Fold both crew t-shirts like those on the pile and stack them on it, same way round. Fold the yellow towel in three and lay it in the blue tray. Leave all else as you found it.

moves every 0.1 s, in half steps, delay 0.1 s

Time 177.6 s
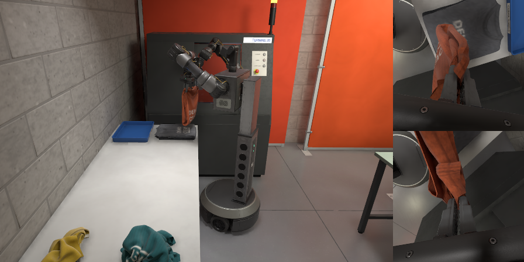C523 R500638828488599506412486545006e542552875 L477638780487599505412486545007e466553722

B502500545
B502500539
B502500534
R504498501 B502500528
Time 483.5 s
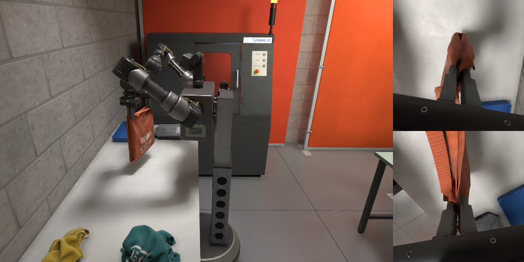C523 R421639672501600500405501531007e439554731 L404639623500600499405500531009e418556563

R476498482500472500500 L529498470498472500500
R481500485500478500500 L524498475500478500500
R486500488500484500500 L519500482500484498500
R493500493500490500500 L512500490500490500500
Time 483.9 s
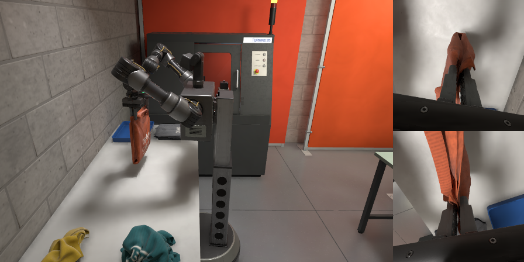C523 R417639669501600500401501514007e437554727 L409639617500600499401500514008e419556557

hold
L502498500
hold
hold
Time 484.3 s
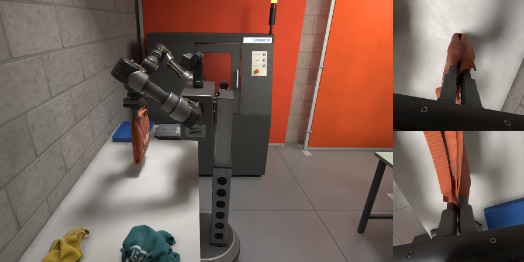C523 R416639668501600500400501510007e436554726 L411639615500600499400500510008e419556555

hold
hold
L500500498
hold
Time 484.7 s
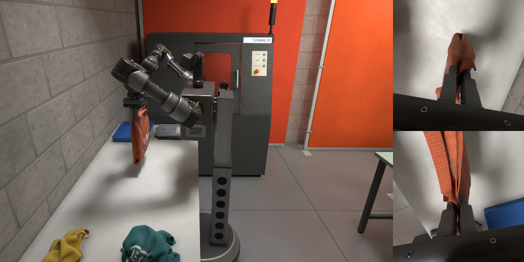C523 R416639668501600500400501510007e436554726 L411639615500600499400500510008e419556555

hold
hold
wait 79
B497500498
B487500488
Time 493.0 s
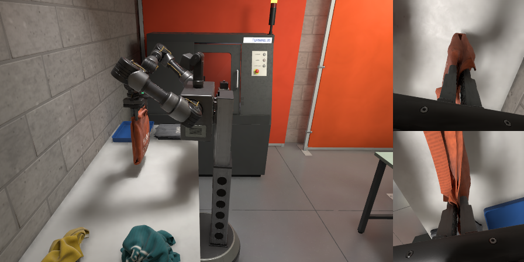C523 R416639668501600500400501510007e437554726 L411639615500600499400500510008e419556555

B472501472
R511496502 B457502457
L517492505 B448502448
R519494505 L519492505 B444503446
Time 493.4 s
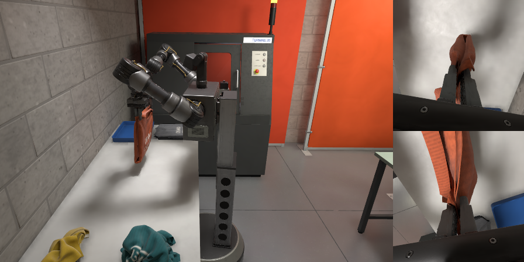C523 R427640673502600500401502517007e453554730 L418640621501600499401501517008e424556561

B447503448
B454502456
B468501471
L487504496 B485500486
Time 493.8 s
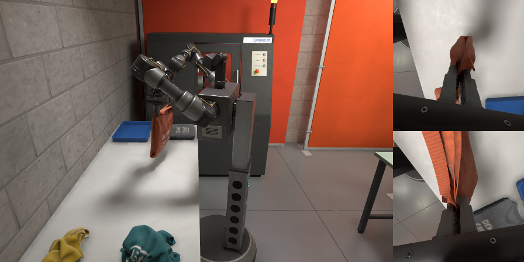C523 R459639683500600500405500531007e490554735 L443638633499600499405500531008e436556572

R489502498 L489504498 B497500494
B501500492
L494502501500500498500 B501500483
B500500474
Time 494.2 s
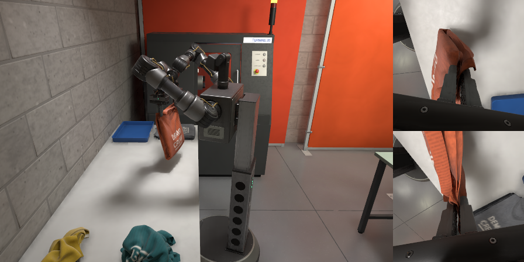C523 R463639684501600500406501534007e497554735 L445639634500600499406500534008e438556574

B500500467
R507498503 B500500460
L500500502 B500500454
B500500447
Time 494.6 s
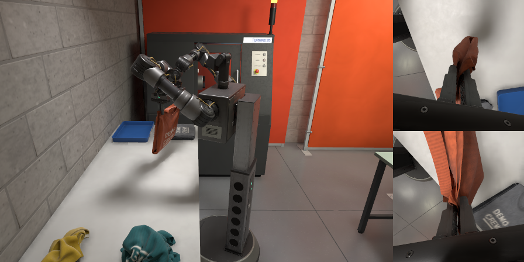C523 R469639692500600500409500542007e507554739 L447638644500600499409500542008e434556584

R500500502 L498500502500502500500 B500500441
B500500436
B500500430
B500500426
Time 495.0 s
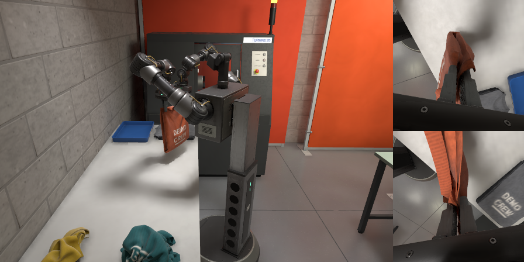C523 R481639705501600500418501557007e527554745 L451639661500600499418501557008e429556605

B500500422
R500500500500502500500 B500500420
L500500500 B500500417
B500500414
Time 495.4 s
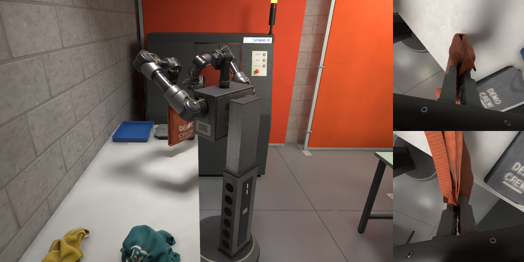C523 R501639718500600500432501574007e554554748 L462639682500600499432500574008e428556632

B500500413
B500500412
B500500412
B500500414
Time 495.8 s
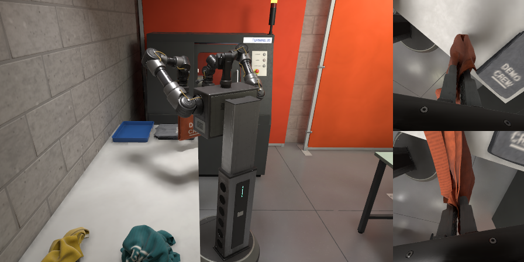C523 R526639728500600499453501588007e585554743 L479639703499600499453500588008e434556663

B500500414
B500500415
B500500419
B500500423
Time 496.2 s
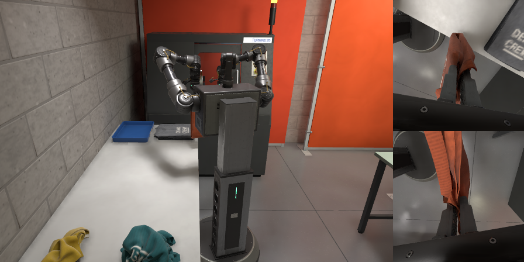C523 R552639731500600499477501597007e614554731 L501639718499600499476501597008e447556691

B500500425
B500500429
B500500435
B500500441
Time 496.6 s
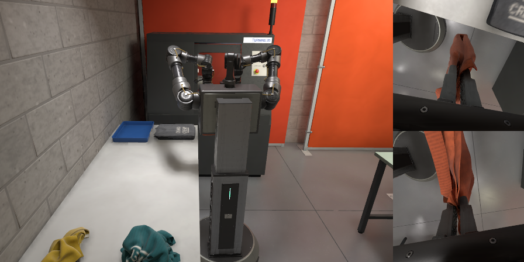C523 R575639728500600499498501600007e635554715 L523639727499600499498500600008e464556712

R498498500 L498500498 B500500448
B500500454
B500500460
B500500467
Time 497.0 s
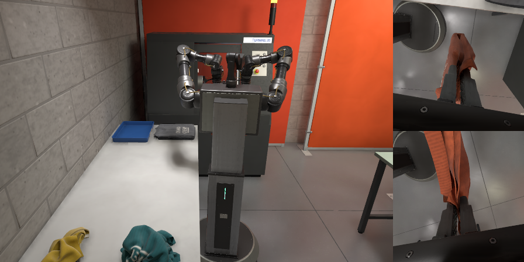C523 R591639723500600499514501599007e648554700 L539639730499600500513500599008e478556724

B500500474
B500500482
R498500500 B500500489
R496500501 L496498499 B501500496
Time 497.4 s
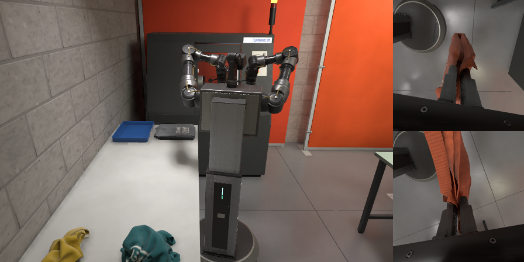C523 R599639719500600499522501598007e654554692 L547639730499600500521500598008e487556730

B506500500
B514500501
R501500504500500500500 B524500501
B532500500
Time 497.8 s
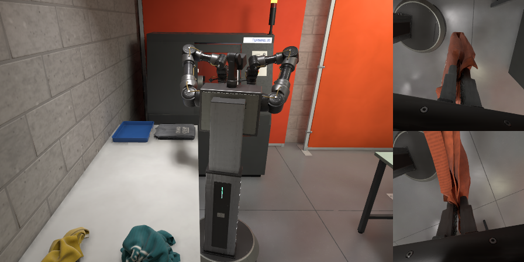C523 R599639721500600500522500597007e655554694 L548638732499600500522500598008e487556733

B540500500
L501502506 B548500500
B554500500
B559500499
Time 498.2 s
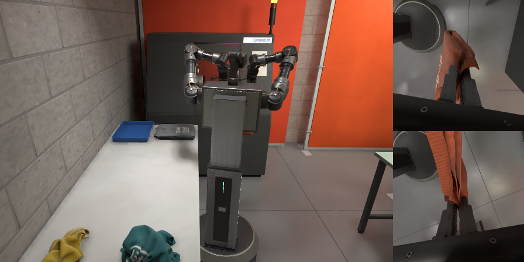C523 R603639737500600500522500598007e658554710 L552638748499600500522500598008e491556748

B564500499
B569500500
B571500500
B574500500
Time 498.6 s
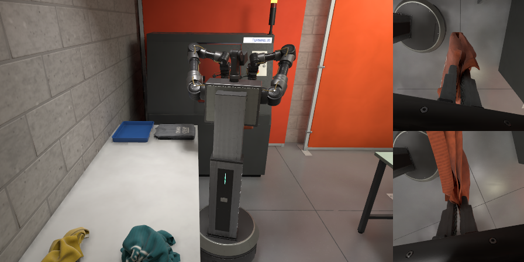C523 R609639762500600500522500598007e664554735 L557638774499600500522500598008e497556774

R500500500 B574500500
B574500500
B572500499
B569500499
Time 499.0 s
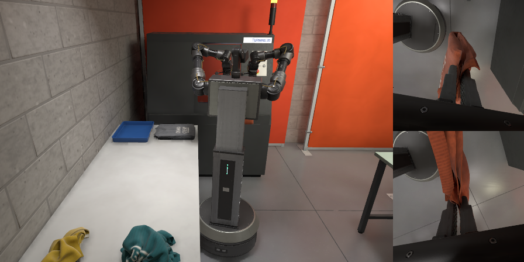C523 R616639793500600500522501597007e670554766 L564639804499600500522500598008e503556804

B566500500
B561500500
B555500500
B549500499
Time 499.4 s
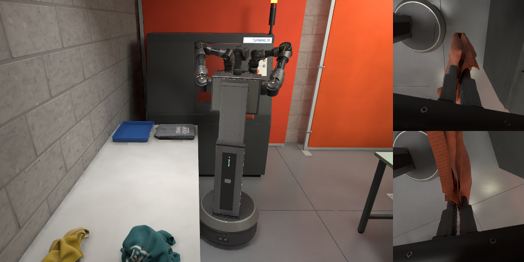C523 R622639820500600499522501597007e676554792 L570639832499600500522501597008e509556831

B542500500
B534500500
B525500500
B516500500
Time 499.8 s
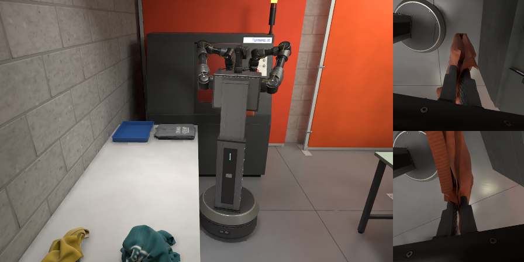C523 R626639838500600499522501597007e680554810 L574639850499600500522501597008e513556849

B508500500
B503500502
B501500508
B501500516
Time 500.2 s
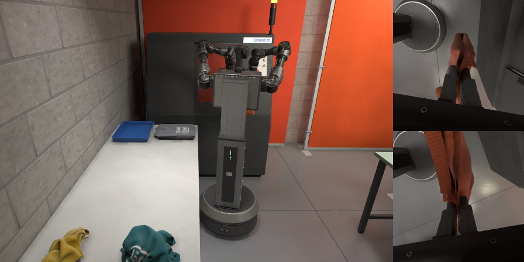C523 R627639842500600499522501597007e681554814 L575639854499600500522501597008e514556853

B502500523
B503500530
R496500503 B503500537
L498500498500500500500 B504500544
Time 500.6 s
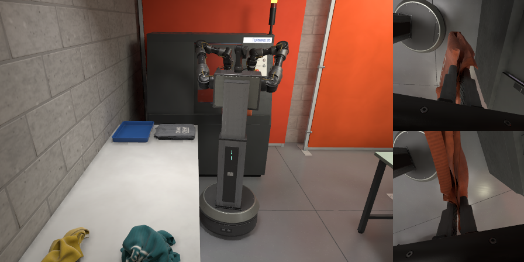C523 R621639845500600500516500599007e677554821 L569639854499600500516500599008e508556850

B505500549
L496500499 B505501554
B506501561
B507501566
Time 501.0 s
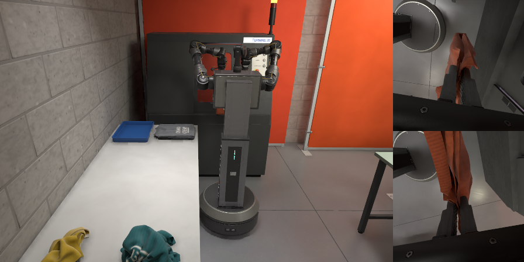C523 R607639852500600500503500600007e666554836 L554639853499600500502500600008e495556841

R498500498500498500500 B507501570
B507501574
R498498498 B508501578
L500498498500498500500 B508501581
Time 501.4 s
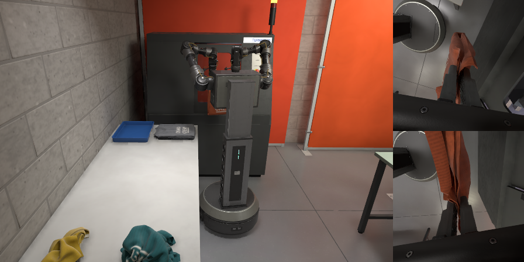C523 R586639859500600499482501598007e647554855 L533639849499600499482501598008e478556825

B508501584
B508501585
B509501587
B509501588
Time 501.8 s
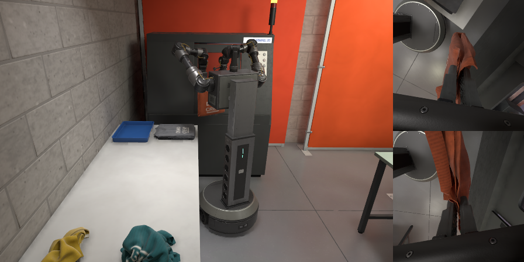C523 R559639861500600499459501591007e619554872 L511639839499600499459501591008e462556802

B509501589
B508501588
B508501588
B508501586
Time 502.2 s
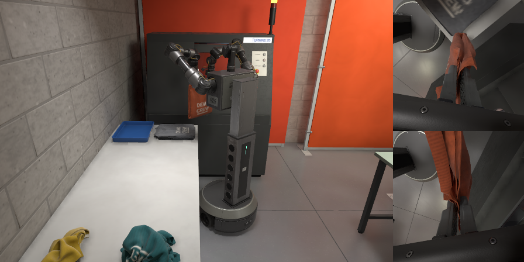C523 R531639856500600499437501578007e586554882 L490639823500600499437501578008e452556775

B508501583
L502498498 B508501582
B508501577
B507501573
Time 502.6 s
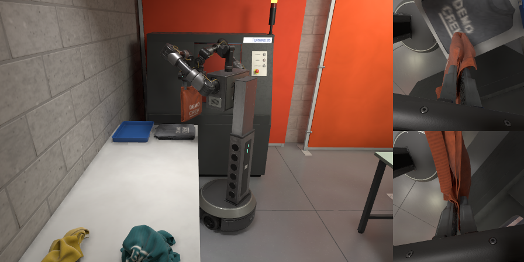C523 R506639844500600499420501560007e554554883 L474639802500600499420501560008e450556747

B507501570
B506501566
B506501560
L500500502 B505501554
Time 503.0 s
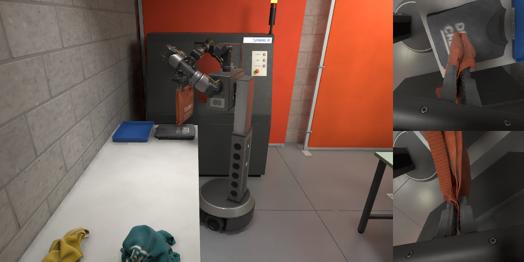C523 R488639831500600500409501543007e526554878 L466639783500600499409501542008e453556723

R502500502 B505501548
B504501542
B503501536
R502498502 B502501529
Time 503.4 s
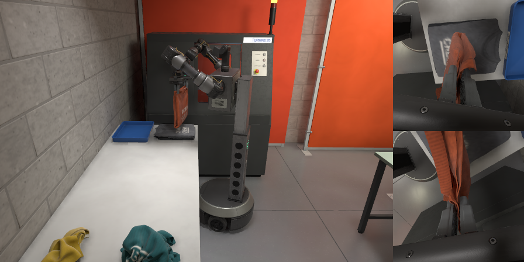C523 R477639819500600500404501529007e508554872 L462639769500600499404501529008e457556708

B502501523
R502498502 B501501515
R503500504 L500498502 B501501508
hold
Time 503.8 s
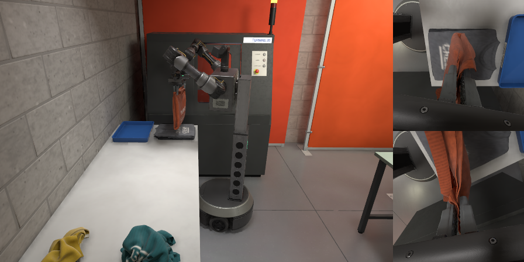C523 R473639813500600500403501522007e500554868 L461639761500600499402501522008e461556700

hold
hold
L502500500
hold
